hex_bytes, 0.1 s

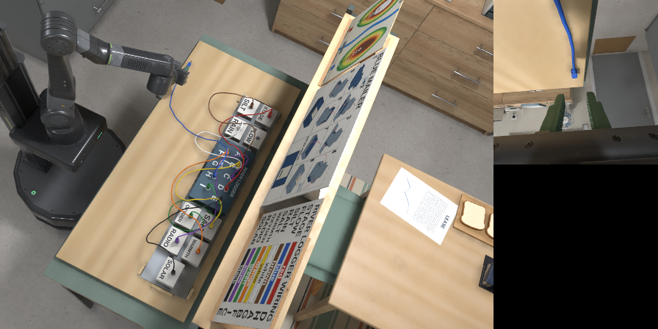R -8 1583 1109, 34 58 74, -91 0 41, 30. Base. Camera 1667, 14 90 40, 99 -16 0

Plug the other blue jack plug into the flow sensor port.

8017FF83180B801809BAA800800800
